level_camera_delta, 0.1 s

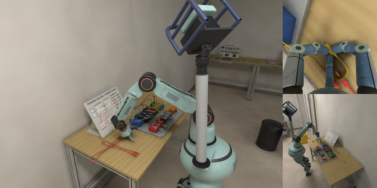R -88 835 1130, 29 83 48, -42 56 -71, 10, tips 0 -12 129, 13 6 132, -12 5 132. Base. Camera 1661, 0 39 92, 100 0 0

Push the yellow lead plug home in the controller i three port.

R501502500500500500490t500502500i493498496m507498495 B500500500
